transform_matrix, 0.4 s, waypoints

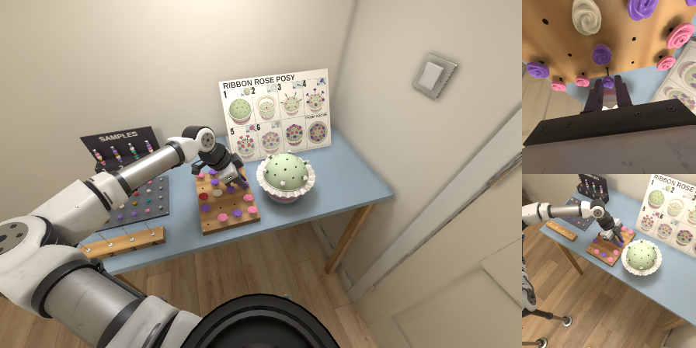R 724 51 842, 13 -44 -89, 96 29 0, 21. Base. Camera 250 -1 1380, 69 -1 -72, -1 -100 0
matrix: -0.254 0.958 0.131 0.724 0.850 0.286 -0.443 0.051 -0.461 -0.001 -0.887 0.842; gripper: 0.021
base: 0.000 0.000 0.000

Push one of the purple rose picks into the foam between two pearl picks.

matrix: -0.331 0.943 0.020 0.736 0.895 0.321 -0.310 0.023 -0.299 -0.085 -0.950 0.926; gripper: 0.018
